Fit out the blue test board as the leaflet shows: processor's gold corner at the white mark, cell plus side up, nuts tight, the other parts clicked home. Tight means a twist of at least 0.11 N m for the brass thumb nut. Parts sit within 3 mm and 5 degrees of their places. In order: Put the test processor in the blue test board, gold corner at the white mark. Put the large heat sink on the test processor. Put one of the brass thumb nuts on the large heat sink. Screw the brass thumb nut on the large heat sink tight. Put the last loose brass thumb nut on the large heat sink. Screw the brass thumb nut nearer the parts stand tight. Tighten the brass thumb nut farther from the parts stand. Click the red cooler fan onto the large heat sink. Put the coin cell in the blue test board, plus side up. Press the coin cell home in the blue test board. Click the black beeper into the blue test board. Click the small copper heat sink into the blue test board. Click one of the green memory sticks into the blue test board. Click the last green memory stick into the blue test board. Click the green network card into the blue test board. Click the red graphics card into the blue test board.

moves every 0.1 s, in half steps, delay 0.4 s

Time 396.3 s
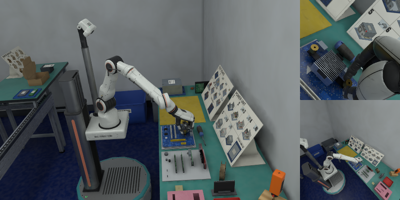C527 R535747616500600499597500526002t518550677i525582678m509564599r486559588l469558579e430642660

Rt496497500i503503500
Rt490500500i509500500
Rt485505500i513495500
Rt487508500i512493500
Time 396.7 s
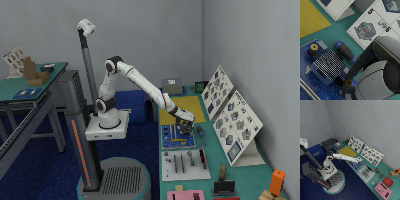C527 R535747616500600499597500526005t523548677i522585678m509564599r486559588l469558579e430642660

Rt494508499i505492499
Rt503509499i499492498
Rt508510498i495490497
Rt510507500i495493498
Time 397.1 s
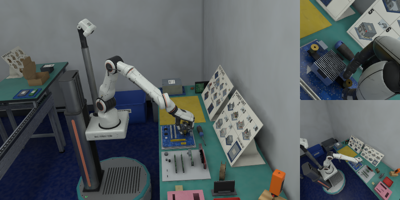C527 R535747616500600499597500526007t513547677i532585678m509564599r486559588l469558579e430642660

hold
Rt510506499i497494498
Rt510506498i496494497
Rt512506498i495494497
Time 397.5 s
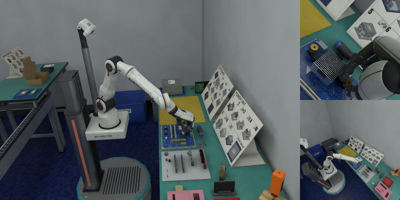C527 R535747616500600499597500526000t508556676i535576677m509564599r486559588l469558579e430642660

Rt512507497i494493496
Rt513508497i495492497
Rt512510497i495491497
Rt511511497
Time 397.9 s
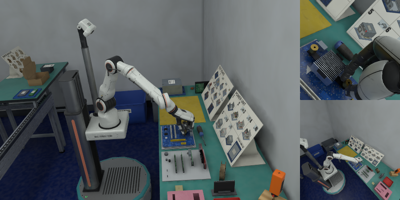C527 R535747616500600499597500526000t510554677i533578678m509564599r486559588l469558579e430642660

Rt505500500i498500500
Rt502497500i500502500
Rt501495499i500504499
Rt499497499i501503499
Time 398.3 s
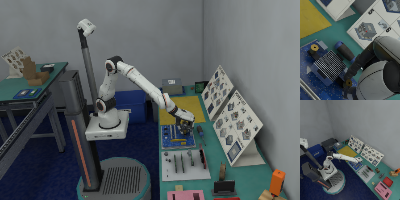C527 R535747616500600499597500526003t518549677i524583678m509564599r486559588l469558579e430642660

Rt492499500i506501500
Rt486503500i512498500
Rt485507500i513494500
Rt491508500i508493500
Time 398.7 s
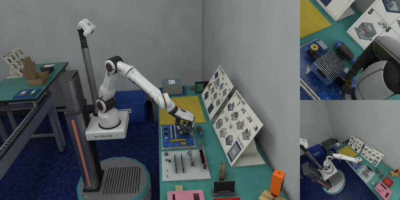C527 R535747616500600499597500526007t523547677i522585678m509564599r486559588l469558579e430642660

Rt499509500i501492499
Rt507510499i497491498
Rt509511498i495490497
Rt510506499i496494498
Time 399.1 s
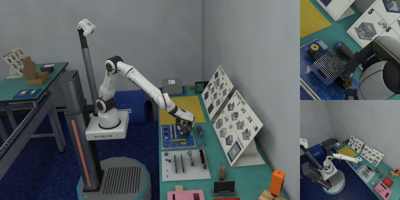C527 R535747616500600499597500526004t509548676i535583678m509564599r486559588l469558579e430642660

hold
Rt510505499i496495498
Rt511506498i495494497
Rt512507498i495494497
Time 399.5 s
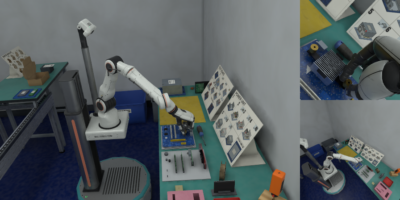C527 R535747616500600499597500526000t508556676i535576677m509564599r486559588l469558579e430642660

Rt513508497i495493496
Rt512509497i495492497
Rt511510497
Rt510511497
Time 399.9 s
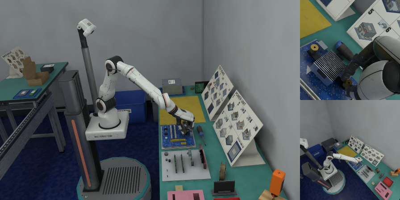C527 R535747616500600499597500526000t511553677i531579678m509564599r486559588l469558579e430642660

Rt504499500i498501500
Rt502496499i499504499
Rt500495499
Rt495497500i504502500
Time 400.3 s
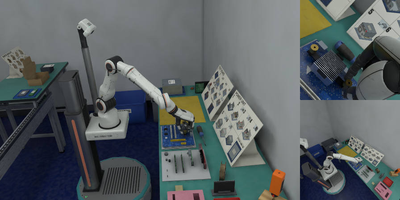C527 R535747616500600499597500526003t519549677i524583678m509564599r486559588l469558579e430642660

Rt488501500i510499500
Rt485506500i513495500
Rt488508500i511493500
Rt496509500i504493500
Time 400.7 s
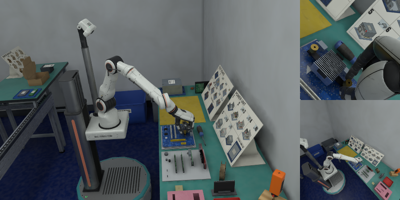C527 R535747616500600499597500526008t523546676i522586677m509564599r486559588l469558579e430642660

Rt504510499i498492498
Rt509511498i495490497
Rt510506499i496493498
hold
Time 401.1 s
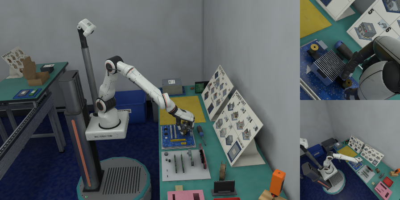C527 R535747615500600499597500526002t507550677i536581678m509564599r486559588l469558579e430642660

Rt510505499i496494498
Rt510506498i495494497
Rt512506498i495494497
Rt512508497i495493496
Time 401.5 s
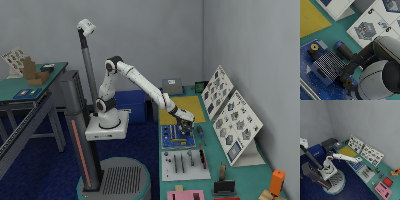C527 R535747616500600499597500526000t509556676i534576677m509564599r486559588l469558579e430642660

Rt512509497i495492496
Rt512510497i496491497
Ri498490497
Rt506500500i498501500
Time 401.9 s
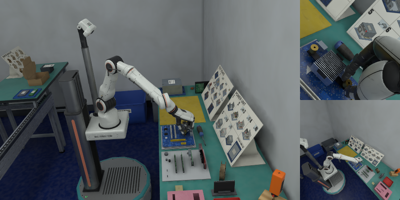C527 R535747616500600499597500526000t512552676i530579678m509564599r486559588l469558579e430642660

Rt503497500i498503500
R498500500t502495500i499504500
Rt498496500i502503500
Rt491499500i508501500
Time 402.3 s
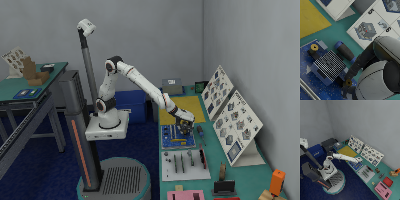C527 R535747616500600499597500526003t520550677i524583678m509564599r486559588l469558579e430642660

Rt486505500i513496500
Rt486508500i513493500
Rt493508499i507492499
Rt501509499i500492498
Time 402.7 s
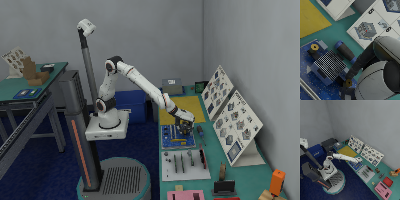C527 R535747616500600499597500526009t523545677i523586678m509564599r486559588l469558579e430642660

Rt507510499i495491498
Rt508510498i494490497
Rt510506499i496493498
Ri497494497
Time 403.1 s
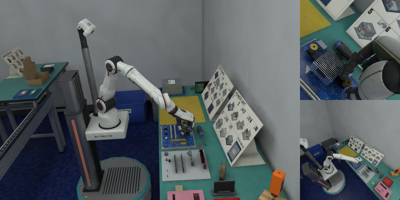C527 R535747615500600499597500526000t507552677i537579678m509564599r486559588l469558579e430642660

Rt511506499i496494497
Rt512506498i495494497
Rt513507498i495493497
Rt513508497i494492496
